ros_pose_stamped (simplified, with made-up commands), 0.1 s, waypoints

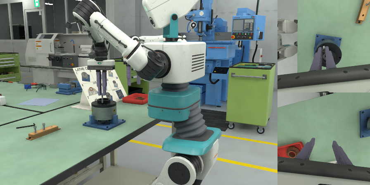R 424 -260 979, 0 0 -100, 35 94 0, 64. L 394 101 983, 0 -1 -100, 95 30 0, 12. Base. Camera -457 1191 1256, 49 -85 -20, -86 -50 0
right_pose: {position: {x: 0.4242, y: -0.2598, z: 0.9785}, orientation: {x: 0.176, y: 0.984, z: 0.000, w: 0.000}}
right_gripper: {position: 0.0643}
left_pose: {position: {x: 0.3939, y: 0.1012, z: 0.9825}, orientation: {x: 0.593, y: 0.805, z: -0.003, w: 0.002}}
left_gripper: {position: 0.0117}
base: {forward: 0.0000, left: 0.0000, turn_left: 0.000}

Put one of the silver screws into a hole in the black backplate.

right_pose: {position: {x: 0.4243, y: -0.2593, z: 0.9782}, orientation: {x: 0.168, y: 0.986, z: 0.000, w: 0.001}}
right_gripper: {position: 0.0649}
left_pose: {position: {x: 0.3926, y: 0.1014, z: 0.9671}, orientation: {x: 0.598, y: 0.801, z: -0.002, w: -0.002}}
left_gripper: {position: 0.0000}
base: {forward: -0.0001, left: 0.0000, turn_left: 0.000}
